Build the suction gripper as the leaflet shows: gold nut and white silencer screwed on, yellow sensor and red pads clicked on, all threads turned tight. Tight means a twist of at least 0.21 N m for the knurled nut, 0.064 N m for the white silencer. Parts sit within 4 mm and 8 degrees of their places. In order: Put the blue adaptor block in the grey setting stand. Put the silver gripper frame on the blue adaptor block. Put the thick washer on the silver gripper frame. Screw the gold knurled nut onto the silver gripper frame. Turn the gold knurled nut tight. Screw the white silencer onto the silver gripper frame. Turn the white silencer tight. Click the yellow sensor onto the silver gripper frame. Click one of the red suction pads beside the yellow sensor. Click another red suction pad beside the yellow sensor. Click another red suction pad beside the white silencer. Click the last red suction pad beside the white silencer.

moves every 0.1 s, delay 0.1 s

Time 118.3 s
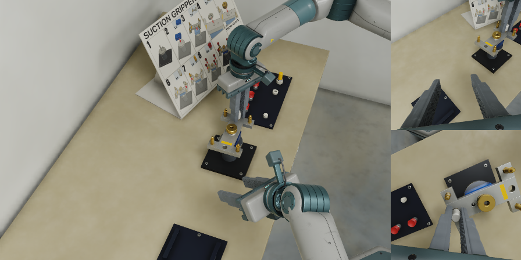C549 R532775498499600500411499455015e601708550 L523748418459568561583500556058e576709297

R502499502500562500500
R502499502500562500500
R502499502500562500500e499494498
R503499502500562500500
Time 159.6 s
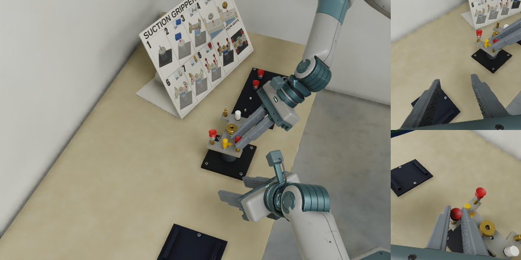C549 R529767468433570476467500594020e610695557 L523748418459568561583500556058e576708297

R502505501
R502508501
R502511501
R502514501
R502515501
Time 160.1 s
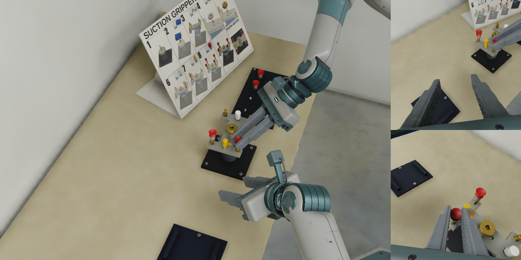C549 R529767468432569476466499594020e610697558 L524748418459568561583500556058e576708297

R502513501
R502506501
R502498501
R502497501e500491497
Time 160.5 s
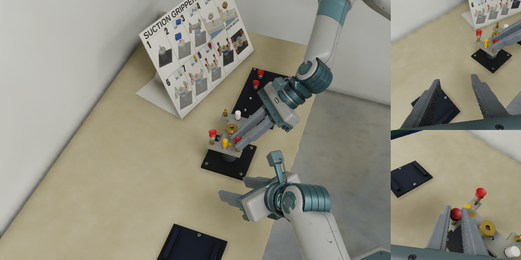C549 R529768468432569476466499594020e610697558 L523748418459568561583500556058e575708297

R502496501e500493497
Re500496499
hold
hold
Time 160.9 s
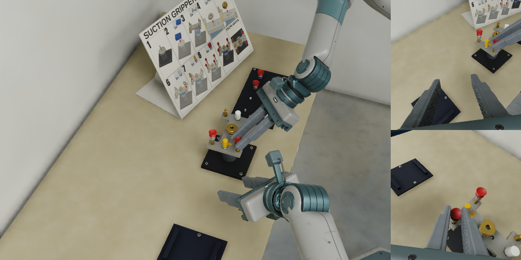C549 R529768468433571477466500594020e610695557 L523748418459568561583500556058e576708297

R502497501500500501510
R502498501500500501511
hold
hold
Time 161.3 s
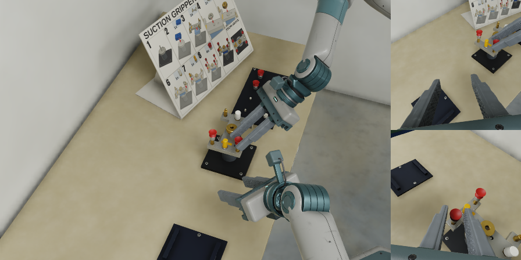C549 R529767468433570477466499594031e610695557 L523748418459568561583500556058e576708297

R501497500
R501491500
R501481500
R502474503499501500507e507481500
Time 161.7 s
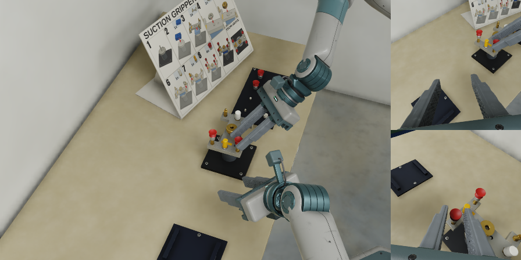C549 R529766468433570477466499594031e611693557 L523748419459568561583500556058e576708297

R504473510499502500500
R506475519500503500500
R510484534500505500500
R512493547500507500500e529497527
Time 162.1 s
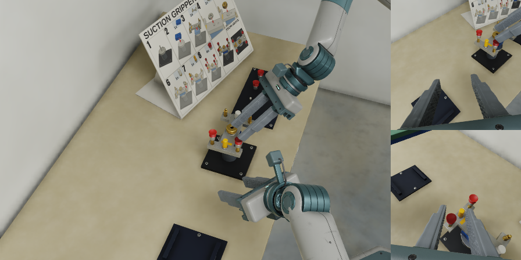C549 R530757472432570478469500595038e616687561 L523748418459568561583500556058e576708297

R515500558500509500500e534503532
R516503563500510500500e537506533
R517505564500510500500e539509533
R516506565500510500500e540510531
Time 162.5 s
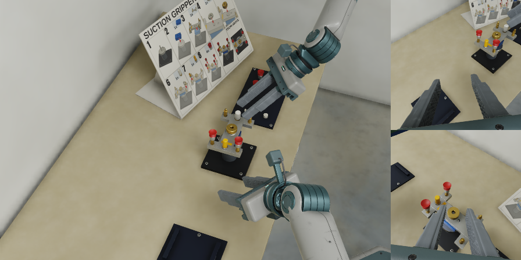C549 R535757492430570485480500598038e630689573 L523748419459568561583500556058e576708297

R516509564500510500500e540512529
R516512563500510500500e539515526
R516519561500510500500e537518524
R515525559500510500500
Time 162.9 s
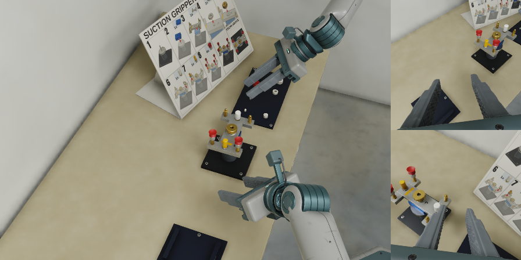C549 R540760515429570494492500600038e645694583 L523748419459568561583500556058e576708296

R514531557500510500500
R514534556500510500500e528527516
R514536555501511500500e527526515
R514536554501511500500e526525513
